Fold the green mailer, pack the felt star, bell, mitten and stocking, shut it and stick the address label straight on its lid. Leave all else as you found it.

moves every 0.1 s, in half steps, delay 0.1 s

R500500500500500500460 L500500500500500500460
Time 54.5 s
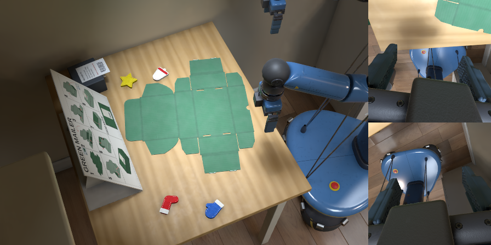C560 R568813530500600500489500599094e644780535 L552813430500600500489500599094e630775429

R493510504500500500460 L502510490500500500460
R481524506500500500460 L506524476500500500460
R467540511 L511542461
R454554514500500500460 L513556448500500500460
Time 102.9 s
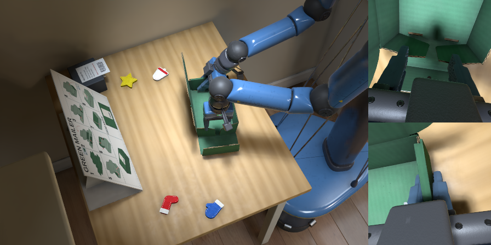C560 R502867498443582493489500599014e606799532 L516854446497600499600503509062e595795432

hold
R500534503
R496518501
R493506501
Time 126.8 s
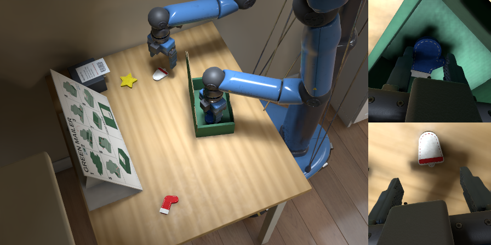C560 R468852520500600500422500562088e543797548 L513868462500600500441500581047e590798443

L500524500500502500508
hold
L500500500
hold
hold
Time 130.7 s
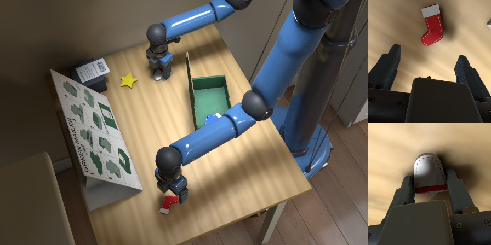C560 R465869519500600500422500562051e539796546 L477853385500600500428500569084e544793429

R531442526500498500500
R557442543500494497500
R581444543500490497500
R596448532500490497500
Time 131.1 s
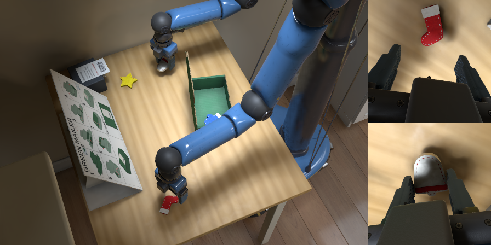C560 R476856526501600499419501559051e552799551 L477853385500600500428500569084e544793429

R607454515501490499500
R609460493501490499500
R606468472500488497500
R598474453500488497500
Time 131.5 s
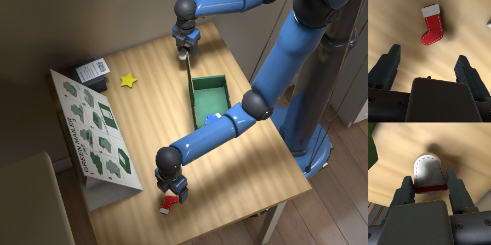C560 R500847525501600500415501552051e571799559 L477852385500600500428500569084e544793429

R571486423499490499500
R548500398499490499500
R532508386499488499500
R525516384497488500500
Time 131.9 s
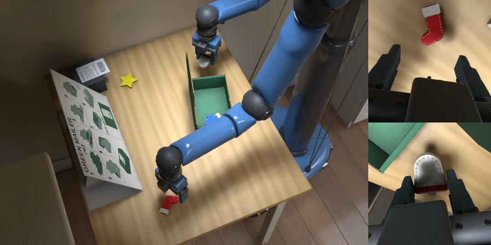C560 R512846505501600501411500545051e568799560 L477852385500600500428500569084e544793429

R511540399499490501500
R498564419499492501500
R496578453
R498582483
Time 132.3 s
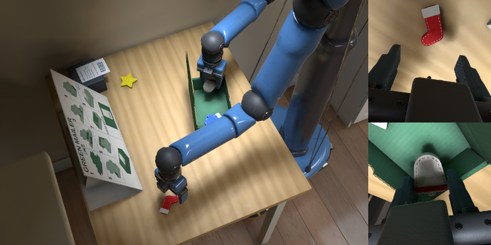C560 R513856488500600501408500540051e560799552 L477853385500600500428500569084e544793429

R500570497
R500548500499500501510
R500524500500500500508
L500500500
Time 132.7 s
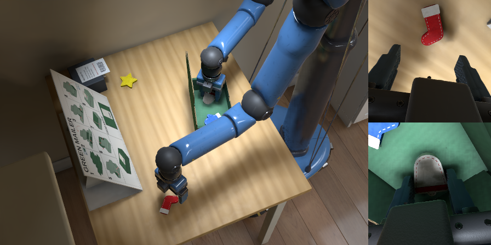C560 R513870488500600500408500540051e560799551 L477852385500600500428500569084e544793429

hold
hold
hold
R500496500
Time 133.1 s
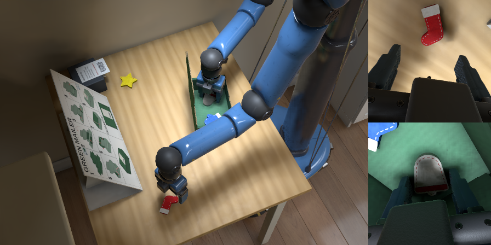C560 R512870487500600500408500540059e560799551 L477853385500600500428500569084e544793429

R500476500
R500452500
R503426506
R506410516500500500531
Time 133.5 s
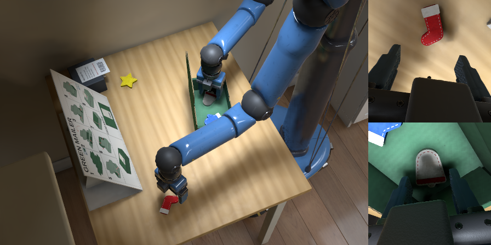C560 R513857488500600500408500540059e560800552 L477853385500600500428500569084e544793429

R513412542499500501500
R514424570496500504500
R491446589494502503500
R459464595494502503500
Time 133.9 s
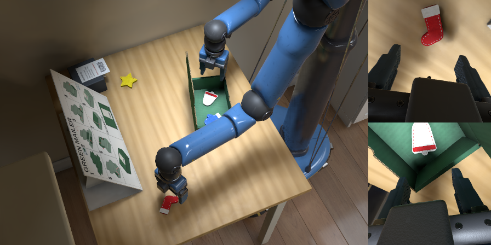C560 R513843501498600496409500541080e568799561 L477852385500600500428500569084e544793429

R435478593496502504500
R421486586496502504500
R410496567497502503500
R395504548497502503500
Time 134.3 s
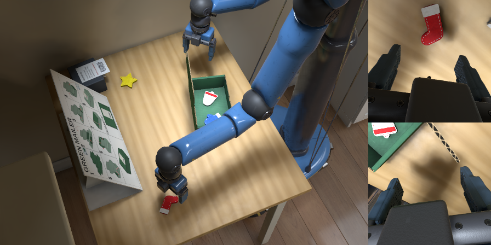C560 R497840519496600492409500542090e569799558 L477852385500600500428500569084e544793429

R386508529496502504500
R383514516496504504500 L499504499500500500479
R382520506496504504500 L490522495
R383524498496504504500 L482542489
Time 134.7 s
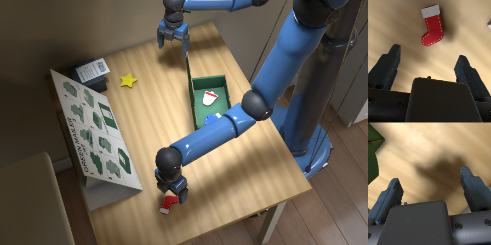C560 R469843523494599487410500544090e551799552 L476856384500600500428500569069e543792428

R384532491496504504500 L479560489
R389538484494504503500 L481568488
R399536480494504503500 L488558492
R412532482496504504500 L496540498499500501460
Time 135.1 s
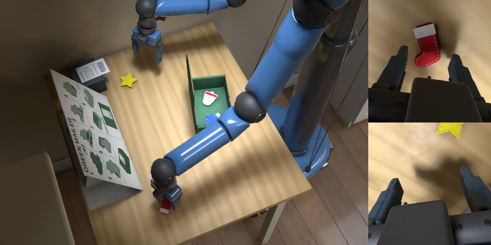C560 R448850520492598484411501546090e530794547 L472868382500600500428500569063e537789424

R433524488496504504500 L500520500499500501460
R452516492 L503504500500500500460
R475508496 L501500501500500500462
R493502498499500501500 L500500500
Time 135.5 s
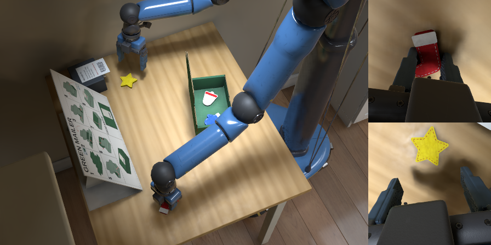C560 R437854518491598482412501548090e520789546 L472871382500600500428500569037e536789424

hold
R500500500
L500496500
L504476502
